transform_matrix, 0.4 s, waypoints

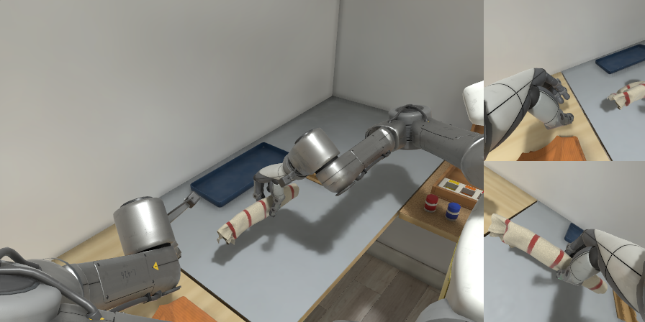R 569 -143 104, 1 7 -100, 99 -12 0, 9, tips 16 36 135, 26 61 136, 7 61 136, -11 44 66. L 609 137 168, -4 -38 -93, -100 10 0, 31, tips 15 -27 134, 26 -74 135, 7 -74 135, -11 -43 71. Base. Camera 91 482 747, 56 -63 -54, -76 -64 -5
right matrix: 0.116 0.993 0.012 0.569 0.991 -0.116 0.066 -0.143 0.067 0.004 -0.998 0.104; gripper: 0.009; thumb: 0.016 0.036 0.135; index: 0.026 0.061 0.136; middle: 0.007 0.061 0.136; ring: -0.011 0.044 0.066
left matrix: -0.091 -0.995 -0.035 0.609 -0.921 0.097 -0.376 0.137 0.378 -0.002 -0.926 0.168; gripper: 0.031; thumb: 0.015 -0.027 0.134; index: 0.026 -0.074 0.135; middle: 0.007 -0.074 0.135; ring: -0.011 -0.043 0.071
base: 0.000 0.000 0.000

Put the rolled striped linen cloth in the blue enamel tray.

right matrix: 0.107 0.994 0.009 0.619 0.992 -0.108 0.065 -0.228 0.066 0.002 -0.998 0.116; gripper: 0.000; thumb: 0.016 0.040 0.134; index: 0.025 0.059 0.135; middle: 0.007 0.059 0.135; ring: -0.011 0.044 0.068
left matrix: -0.090 -0.995 -0.034 0.610 -0.923 0.096 -0.372 0.137 0.374 -0.002 -0.928 0.168; index: 0.026 -0.075 0.136
base: 0.000 0.000 0.001
